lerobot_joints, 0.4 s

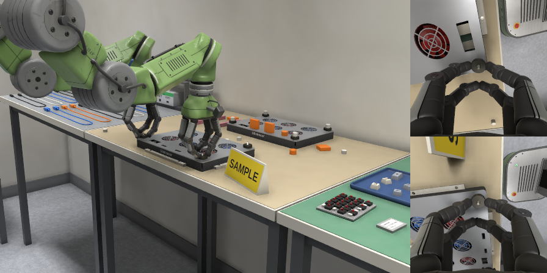R joints -10 -15 48 73 51 -131 -115, 461 -115 47, 1 7 -100, -99 12 0, 19, tips 18 -18 146, 18 17 145, -18 1 140, -18 -11 142. L joints -8 -5 28 85 124 140 119, 467 153 42, 1 3 -100, -97 26 0, 20, tips 18 17 146, 18 -19 146, -18 -4 142, -18 7 143. Torso joints 750. Base. Camera -273 -943 382, 65 71 -26, 74 -67 1
{"right_j1.pos": -9.9, "right_j2.pos": -14.9, "right_j3.pos": 47.6, "right_j4.pos": 72.7, "right_j5.pos": 51.4, "right_j6.pos": -131.0, "right_j7.pos": -114.7, "right_grip.pos": 15, "right_thumb_x.pos": 18.2, "right_thumb_y.pos": -17.6, "right_thumb_z.pos": 146.4, "right_index_x.pos": 18.4, "right_index_y.pos": 17.1, "right_index_z.pos": 145.4, "right_middle_x.pos": -18.4, "right_middle_y.pos": 1.1, "right_middle_z.pos": 140.2, "right_ring_x.pos": -18.4, "right_ring_y.pos": -11.3, "right_ring_z.pos": 142.5, "left_j1.pos": -7.8, "left_j2.pos": -4.8, "left_j3.pos": 28.4, "left_j4.pos": 85.3, "left_j5.pos": 124.3, "left_j6.pos": 139.7, "left_j7.pos": 118.5, "left_grip.pos": 16, "left_thumb_x.pos": 18.5, "left_thumb_y.pos": 17.3, "left_thumb_z.pos": 146.2, "left_index_x.pos": 18.4, "left_index_y.pos": -18.5, "left_index_z.pos": 145.9, "left_middle_x.pos": -18.4, "left_middle_y.pos": -4.4, "left_middle_z.pos": 142.2, "left_ring_x.pos": -18.4, "left_ring_y.pos": 7.3, "left_ring_z.pos": 142.6, "t1.pos": 750.3, "forward.pos": 0.0, "left.pos": 0.0, "turn_left.pos": 0.0}

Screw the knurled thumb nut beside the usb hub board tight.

{"right_j1.pos": -9.9, "right_j2.pos": -16.7, "right_j3.pos": 52.8, "right_j4.pos": 67.0, "right_j5.pos": 44.8, "right_j6.pos": -124.8, "right_j7.pos": -65.6, "right_grip.pos": 2, "right_thumb_x.pos": 18.2, "right_thumb_y.pos": -10.4, "right_thumb_z.pos": 143.9, "right_index_x.pos": 18.4, "right_index_y.pos": 10.1, "right_index_z.pos": 143.4, "right_middle_x.pos": -18.4, "right_middle_y.pos": 8.1, "right_middle_z.pos": 143.2, "right_ring_x.pos": -18.4, "right_ring_y.pos": -15.3, "right_ring_z.pos": 144.0, "left_j1.pos": -8.7, "left_j2.pos": -5.9, "left_j3.pos": 33.5, "left_j4.pos": 79.8, "left_j5.pos": 128.9, "left_j6.pos": 134.3, "left_j7.pos": 70.0, "left_grip.pos": 4, "left_thumb_x.pos": 18.3, "left_thumb_y.pos": 3.5, "left_thumb_z.pos": 140.8, "left_index_x.pos": 18.4, "left_index_y.pos": 0.7, "left_index_z.pos": 138.3, "left_middle_x.pos": -18.4, "left_middle_y.pos": 3.4, "left_middle_z.pos": 138.6, "left_ring_x.pos": -18.4, "left_ring_y.pos": -0.7, "left_ring_z.pos": 138.9, "t1.pos": 751.7, "forward.pos": -0.1, "left.pos": 0.0, "turn_left.pos": 0.0}
